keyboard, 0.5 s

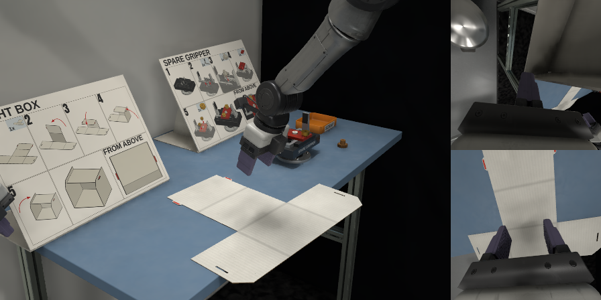R 67 454 1037, -25 94 23, 68 0 73, 60. L -440 519 864, 20 88 43, 52 -46 71, 0. Base. Camera 584, 0 38 93, 100 0 0

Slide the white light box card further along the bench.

L> d7 w10
